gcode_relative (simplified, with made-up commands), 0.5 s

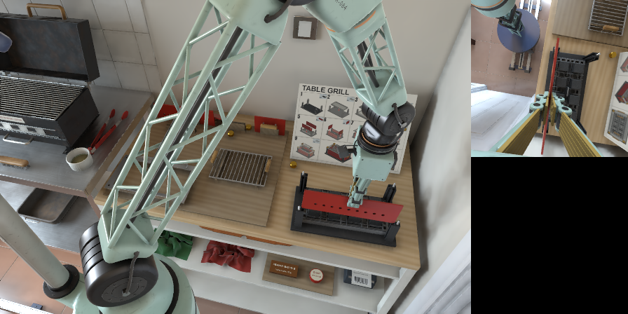R 520 -427 196, 0 3 -100, 98 20 0, 4. Base. Camera -176 -402 1054, 61 32 -72, 41 -91 -5

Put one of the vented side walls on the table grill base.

G91 G1 X1.1 Y0.4 Z-9.1 A0.2 B0.7 C0.0 S0.0
